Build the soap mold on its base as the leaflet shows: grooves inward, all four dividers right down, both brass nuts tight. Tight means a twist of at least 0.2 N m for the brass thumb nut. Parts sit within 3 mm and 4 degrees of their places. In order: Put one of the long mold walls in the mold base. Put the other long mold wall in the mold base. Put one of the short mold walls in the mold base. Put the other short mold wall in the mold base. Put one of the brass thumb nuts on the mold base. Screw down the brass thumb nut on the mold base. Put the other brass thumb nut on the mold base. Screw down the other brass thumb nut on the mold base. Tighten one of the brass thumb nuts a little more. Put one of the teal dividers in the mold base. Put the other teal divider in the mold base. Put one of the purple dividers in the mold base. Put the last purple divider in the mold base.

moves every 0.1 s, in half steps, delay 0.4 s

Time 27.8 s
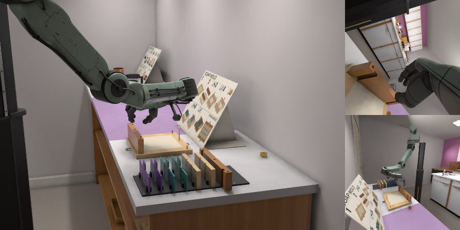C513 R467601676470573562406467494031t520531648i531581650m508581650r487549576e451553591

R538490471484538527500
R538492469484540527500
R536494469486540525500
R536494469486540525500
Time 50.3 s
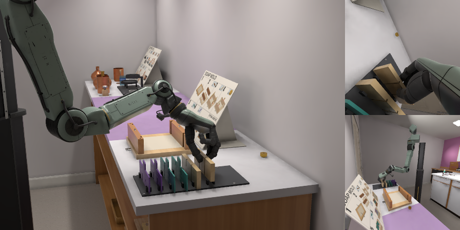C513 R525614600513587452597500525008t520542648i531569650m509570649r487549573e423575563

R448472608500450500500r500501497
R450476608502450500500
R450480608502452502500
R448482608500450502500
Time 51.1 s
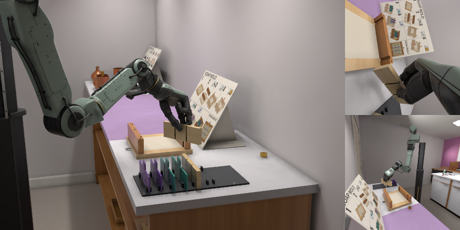C513 R507598643538586467565500576008t520542648i531569650m509570649r487551568e420574570

R451492610502450502500
R451494610502450502500
R453496610502450502500
R454502606502452502500
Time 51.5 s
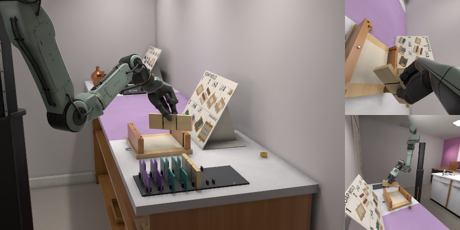C513 R496595668548586483533501595008t520542648i531569650m509570649r487551568e420572577

R458506598502456502500
R464512581502470502500
R473514562502482502500
R483516537
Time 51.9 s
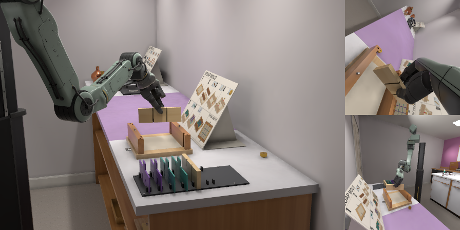C513 R485594693550586501496501600008t520542648i531569650m509570649r487551568e423567587

R493514519
R498510506
R500502502502498500500
R500500500
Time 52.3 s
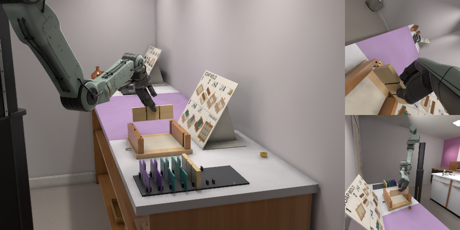C513 R478597708549587511477501597008t520542648i531569650m509570649r487551568e426561597

R500500500
hold
hold
hold
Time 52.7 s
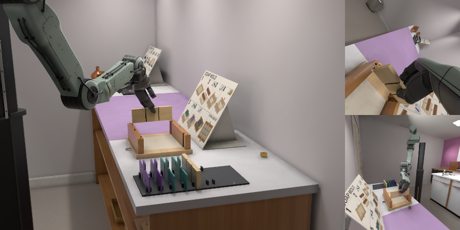C513 R477599711549587512475500597008t520542648i531569650m509570649r487551568e426560599

R502502498502500504500
R502504498504502506500
hold
R500502500502500500500
R500504500
R500508498
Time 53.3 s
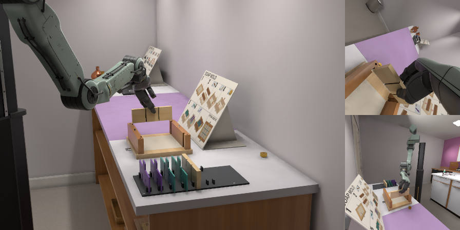C513 R477599711548587513475499597008t520542648i531569650m509570649r487551568e426560598

R500508500
R500508500
R500506500
R500504498
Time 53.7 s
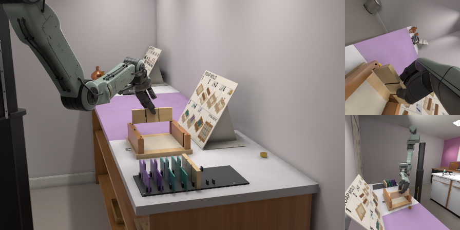C513 R477600711547587514476497597008t520542648i531569650m509570649r487551568e426561598

R500502498
hold
hold
Rt504521493i497488495m498490496r500501500
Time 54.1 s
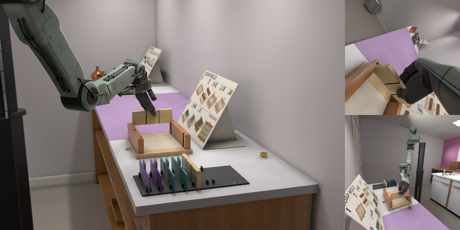C513 R478602711547587514476497597008t520542648i531569650m509570649r487551568e426561598

hold
hold
R498516500
R498530500
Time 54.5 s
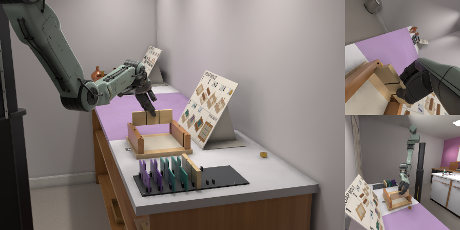C513 R478603711547587514476497597008t520542648i531569650m509570649r487551568e426561597

R498536500
R500534500
R500534500
R500530500
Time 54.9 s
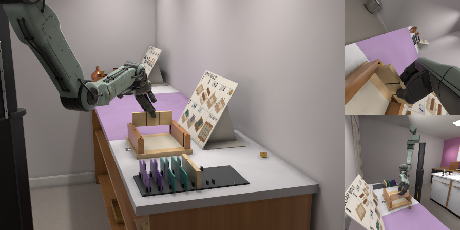C513 R478605711547587514476497597008t519542648i530569650m508569650r487552568e426561597

R498524500
R498518498
hold
R500502500
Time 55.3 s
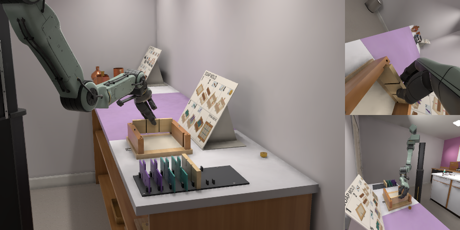C513 R478613711547587514476497597008t519542648i530569650m508569650r487552568e426561597

hold
hold
hold
Rt502511497i499494498m500495498
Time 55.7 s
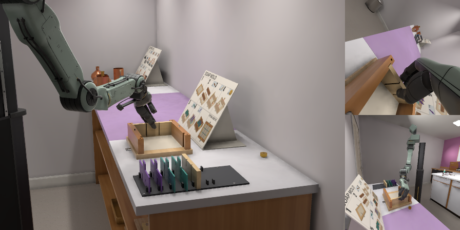C513 R477616711547587514475497597008t519542648i530569650m508569650r487552568e425561597

R500498500t500499500i500499500m500499500
Ri500501500m500501500
hold
Rt500500499i500501500m500501500
R500496498i500501500m500501500
R500480498t500496500i500506500m500506500r500500501
R502462496500500502500t500494501i500506500m500507500r500498505
R508446477504504502500t500496501m500505500r500499506
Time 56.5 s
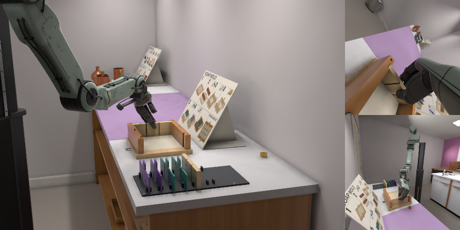C513 R477616711547587514476497597012t519539649i530571650m508571650r487552568e425561597

R516440453510508503500t500499500m500501500r500499506
R524450426521516508500r500499506
R529460407529524514500r500498505
R532472397534528519500r500499504
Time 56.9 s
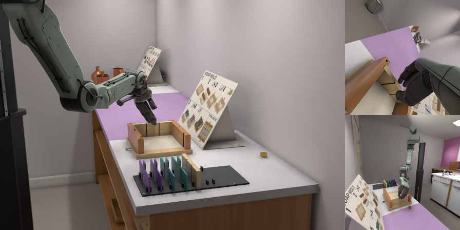C513 R478610710546587515476496597023t519535649i530576650m508577650r487550571e425562597

R536480393536530523500
R536486391532532526500
R536490391530534528500
R538492391529532532500
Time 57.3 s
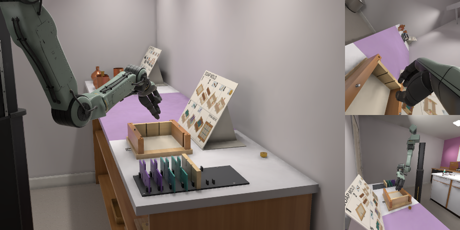C513 R483599694542587524490478597023t519535648i530577650m508577650r487548578e422570582

R537496389525532534500
R539498389521534534500
R540500391519534537500
R538502391515532539500
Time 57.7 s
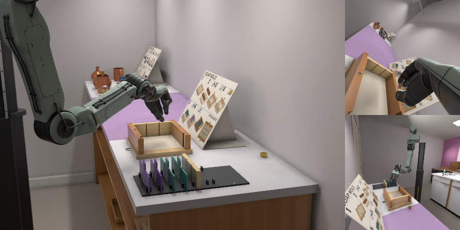C513 R490596671531587538520455587023t519535648i530577650m508577650r487549579e415576561

R537506389511534539500
R539510389509534539500
R539510389507534542500
R539514389501534542500
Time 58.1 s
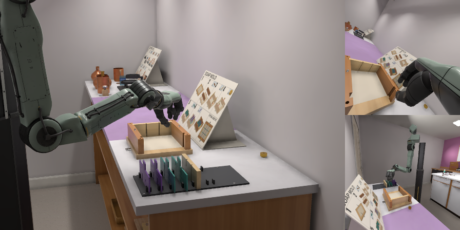C513 R498595647517587546552452571023t519535648i530577650m508577650r487549579e407578550

R540518391497534540500
R538524393495534541500
R536528395493532539500
R531534411494524529500
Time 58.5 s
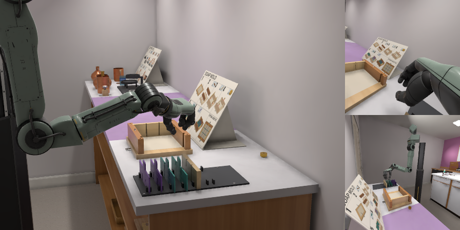C513 R505597622502586550580468551023t519535648i530577650m508577650r487549579e404578547

R525540430495516516500
R516534455
R506526477496504502500
R501516492
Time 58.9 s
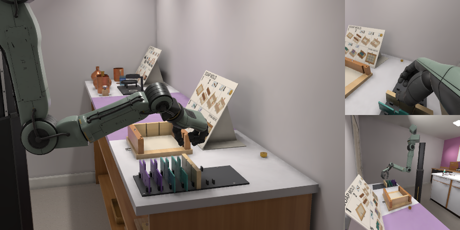C513 R513602599489586550595494530023t519535648i530577650m508577650r487549579e408578547

hold
R500502498
hold
hold
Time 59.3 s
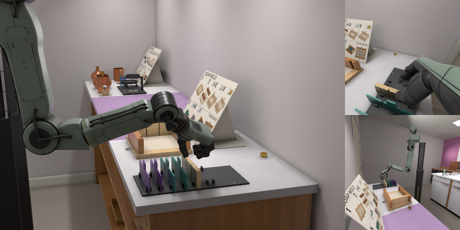C513 R515609591487586549597500525023t519535648i530577650m508577650r487549579e410578546

hold
R500512502
R500524500
R502532500
R504534500
R502530502
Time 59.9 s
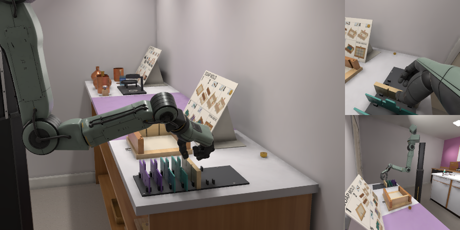C513 R515609591487587548597500525023t519535648i530577650m508577650r487549579e410578546

R500522500t500501500i500498500m500498500
R500514500t500504500i500495500m500495500
R498506500i500495500
R498502500t500504500i500494500m500495500
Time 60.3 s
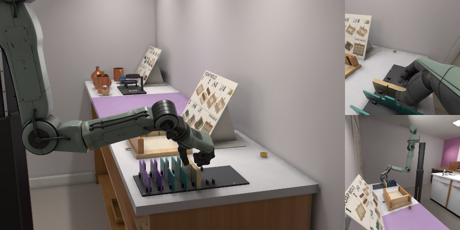C513 R516616591487587548597500525023t519535648i530577650m508577650r487549579e410578546

R498500498t500504500i500494500m500495500
Ri500494500m500495500
Rt501503499i500497499m500498499
Rt502512496i499495497m500495497r500500498
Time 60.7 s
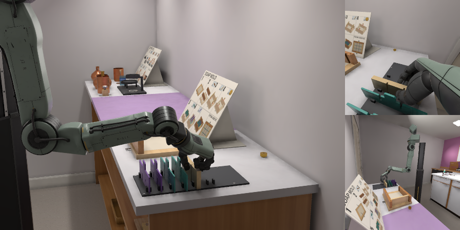C513 R516619591487587548597500525016t519538648i530573650m508573650r487549579e409578546

Rt502521493i498492496m500492495r500500496
R500496500t502523492i498490496m500491495
R500480500i498489496m499490495r500500497
R498462504r500500497
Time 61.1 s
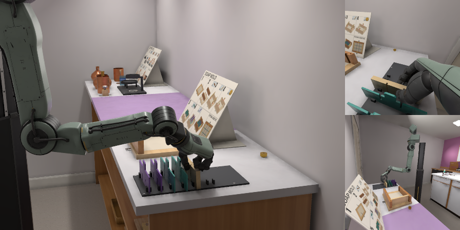C513 R516619591488587548597500525011t519539649i531568651m508569650r487549579e409578546

R498448520500508500500m499490496r500500497
R497444538500518500500r500501497
R494456551500528500500r500501497
R488470557500536500500
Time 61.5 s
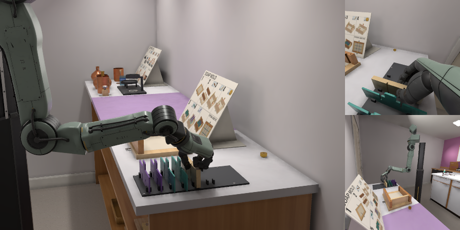C513 R515618591487587548597500525009t519541648i530569650m508569649r487549575e409578546

R487478561500538500500t503521493r500501497
R487482559502538500500
R484486557502536500500
R482486558502536500500r500501498
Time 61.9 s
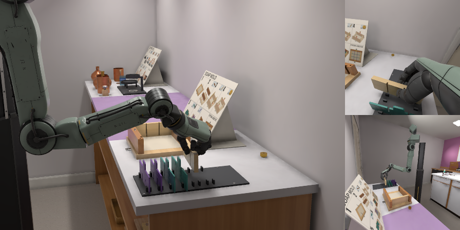C513 R515607598494587549599500512009t519541648i530569650m508569650r487550571e407578547

R481488560500538500500
R479490562500540500500
R477490564502540500500
R473490566500542500500
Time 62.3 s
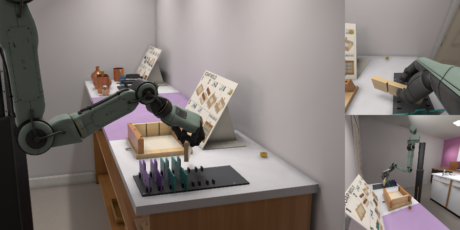C513 R512603611508587549599500483008t519542648i530569650m508569650r487551569e403578547

R469490569500546502500
R464492575500548502500
R456494584500554502500
R452494584500556502500
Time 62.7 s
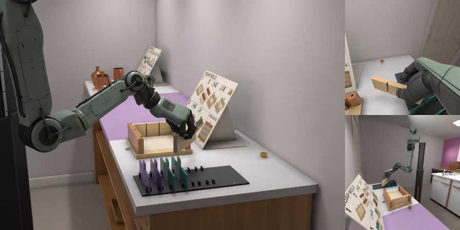C513 R508600625523586545589500454008t519542648i530569650m508569650r487551567e407578552

R452494578500552502500
R453498570500548502500
R455500562500542504500
R460502553500532504500
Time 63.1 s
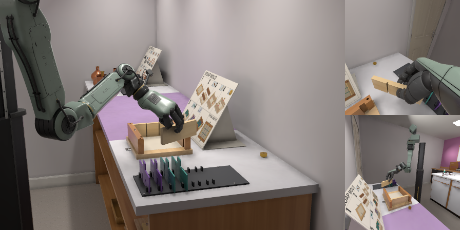C513 R501599641538586533565500424008t519542648i530569650m508569650r487551567e415575570

R471504538500518504500
R480506524
R491504509
R496502502500500502500
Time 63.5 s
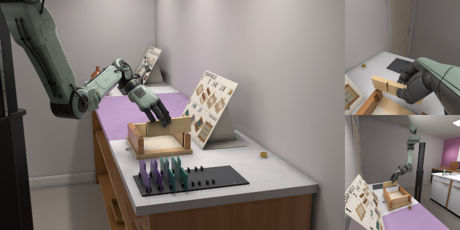C513 R490598656549586517533500406008t519542648i530569650m508569650r487551567e419564594

hold
hold
hold
hold
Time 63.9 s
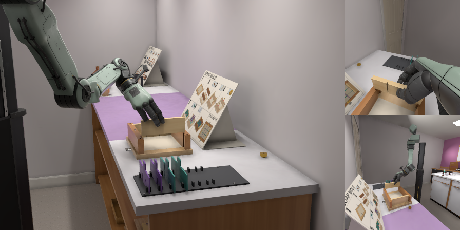C513 R486599662549586513525500403008t519542648i530569650m508569650r487551567e419560602

hold
R500498500
hold
hold
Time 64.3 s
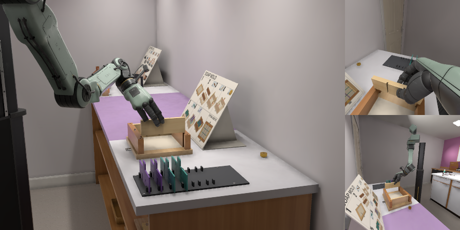C513 R485599662548587513525500403008t519542648i530569650m508569650r487551567e419560602

R500498500
hold
hold
hold
R498502500500502498500
